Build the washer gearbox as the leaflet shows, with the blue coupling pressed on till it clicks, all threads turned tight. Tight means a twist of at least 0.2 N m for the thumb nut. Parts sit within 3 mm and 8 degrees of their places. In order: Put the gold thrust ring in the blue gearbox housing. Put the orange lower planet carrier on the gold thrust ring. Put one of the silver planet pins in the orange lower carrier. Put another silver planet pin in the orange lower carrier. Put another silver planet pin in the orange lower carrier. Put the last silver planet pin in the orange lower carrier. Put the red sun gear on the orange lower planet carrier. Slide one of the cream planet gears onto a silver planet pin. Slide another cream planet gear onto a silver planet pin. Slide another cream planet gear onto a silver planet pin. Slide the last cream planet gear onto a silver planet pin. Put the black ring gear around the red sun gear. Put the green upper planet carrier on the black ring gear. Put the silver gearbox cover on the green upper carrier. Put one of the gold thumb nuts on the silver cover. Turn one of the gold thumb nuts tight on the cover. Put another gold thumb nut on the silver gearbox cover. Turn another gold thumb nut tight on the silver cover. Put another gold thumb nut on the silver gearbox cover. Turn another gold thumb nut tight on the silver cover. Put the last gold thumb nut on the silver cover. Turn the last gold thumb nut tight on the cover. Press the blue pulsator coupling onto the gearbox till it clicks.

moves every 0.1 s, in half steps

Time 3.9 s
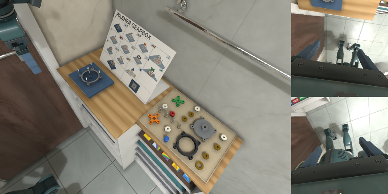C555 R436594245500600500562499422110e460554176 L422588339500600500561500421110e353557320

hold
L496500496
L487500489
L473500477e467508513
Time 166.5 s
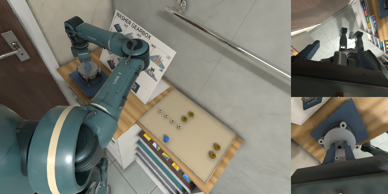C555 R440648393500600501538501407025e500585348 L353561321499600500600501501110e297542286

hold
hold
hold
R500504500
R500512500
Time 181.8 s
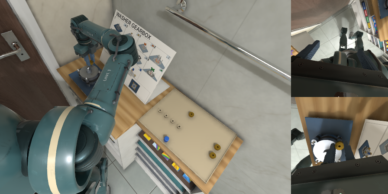C555 R440653406500600501548500588024e490584351 L353561321499600500600501501110e297542286

R500500500500500500507
hold
hold
R500500500500492500500
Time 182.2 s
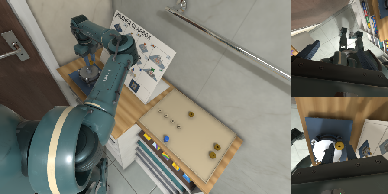C555 R440653406500600501547499588031e490584351 L353561321499600500600501501110e297542286

R500500500500454500500
R500500500500412500500
R500502502500390500500
R500502502502386500500
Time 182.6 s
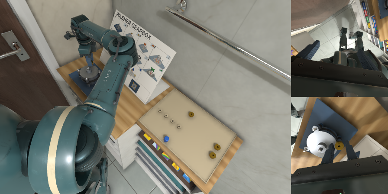C555 R440653406500600500486500599031e490585351 L353561321499600500600501501110e297542286

R500500500502386500500
R500500498502386500500
R500500500500386498500
R500500500500384498500
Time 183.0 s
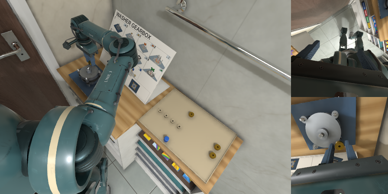C555 R440653406500600500424500565031e490587351 L353561321499600500600501501110e297542286

R500500500502386500500
R500502500502386502500
R500500500502384500500
R500500500502386500500e498496502
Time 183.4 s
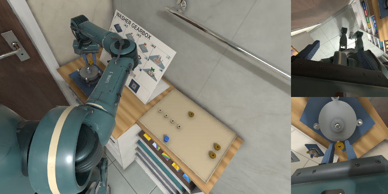C555 R440653406500600501403500476031e491588351 L353561321499600500600501501110e297542286

R500500500500386500500
R500500500500384500500
R500502500502386500500
R500500500502386500500
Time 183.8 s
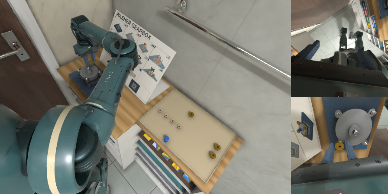C555 R440653406499600501453500412031e491588351 L353561321500600500600500501110e297542286

R500500500502386500500
R500500500500386500500
R500500500500384500500
R500500500502384500500
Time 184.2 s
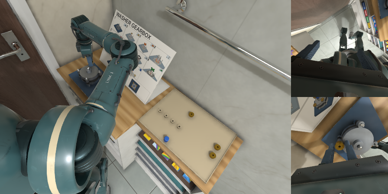C555 R440653406499600500534501406031e491589351 L353561321500600500600500501110e297542286

R500500500502386500500
R500502500502386500500
R500502500500386500500
R500500500500386500500
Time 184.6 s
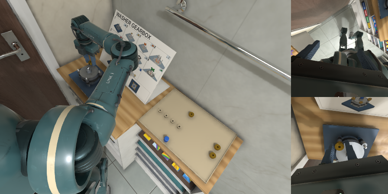C555 R440653406499600500593501462031e491590351 L353561321499600500600501501110e297542286

R500500500502386500500
R500500500502394500500
R500500500502434498500
R500500500500474498500
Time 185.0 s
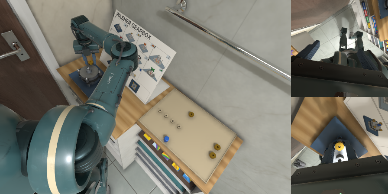C555 R440653406500600501598500522031e491590351 L353561321499600500600501501110e297541286

R500500500500496500500
R500500500500500500481
hold
hold
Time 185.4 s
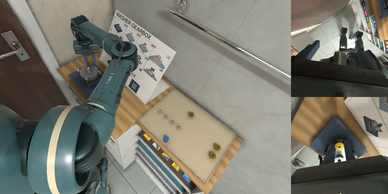C555 R440653406500600500597500523025e491590351 L353561321499600500600501501110e297541286

hold
R500500500500508500500
R500500500500546500500e502492502
R500500500500588500500
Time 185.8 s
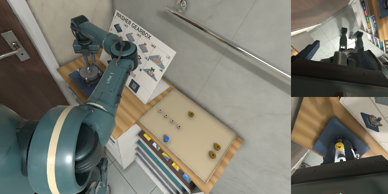C555 R440653406500600501600500500024e491590351 L353561321499600500600501501110e297542286

R500500500498610500500
R500500500498614502500
R500500500498616502500
R500500500500614500500
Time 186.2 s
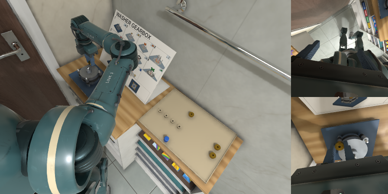C555 R440653406500600500567501426024e491589351 L353561321499600500600501501110e297542286

R500500500500614500500
R500500500498614500500
R500500500498614502500
R500498500500614502500
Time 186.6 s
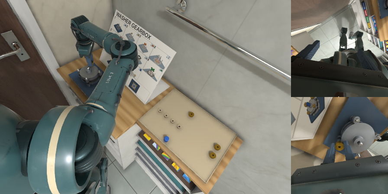C555 R440653406499600501491501400024e491589351 L353561321499600500600501501110e297542286

R500498500498614500500
R500498500498616500500e496488500
R500498500498616500500
R500498500498614500500
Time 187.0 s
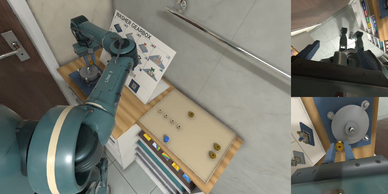C555 R440653406500600501420501440024e490587351 L353561321500600500600500501110e297541286

R500498500498616502500
R500498500498616502500
R500498500498614502500
R500498500498614502500
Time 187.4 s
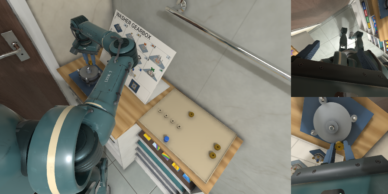C555 R440653406500600501402500520024e490587351 L353561321500600500600500501110e297542286

R500498502498612502500
R500498502498614500500
R500498502500614500500
R500498500500614500500
